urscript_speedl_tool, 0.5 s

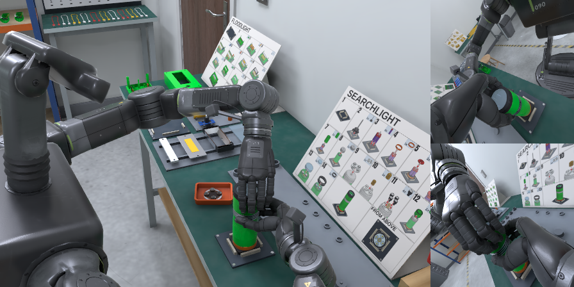R 72 622 708, -80 25 54, 56 -1 83, 50, tips 17 15 124, 22 81 125, 5 79 125, -11 78 121, -28 76 109. L 68 584 712, 1 100 0, 13 0 99, 52, tips 12 -12 125, 21 -81 125, 3 -79 125, -13 -73 122, -28 -75 109. Base. Camera 1533, 0 53 85, 100 0 0

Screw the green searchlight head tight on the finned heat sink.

speedl(in_tool([0.000, 0.000, 0.000, 0.00, 0.00, 0.00]), a=5) # right
rq_move(160) # right
set_thumb([0.000, 0.000, 0.000]) # right
set_index([0.000, 0.000, 0.000]) # right
set_middle([0.000, 0.000, 0.000]) # right
set_ring([0.000, 0.000, 0.000]) # right
set_little([0.000, 0.000, 0.000]) # right
speedl(in_tool([0.000, 0.001, 0.000, 0.00, 0.00, 0.01]), a=5) # left
rq_move(91) # left
set_thumb([-0.001, 0.026, 0.001]) # left
set_index([0.001, -0.020, 0.001]) # left
set_middle([-0.001, -0.015, 0.001]) # left
set_ring([0.000, -0.015, 0.000]) # left
set_little([0.000, -0.016, 0.000]) # left
set_base([0.000, 0.000, 0.000])
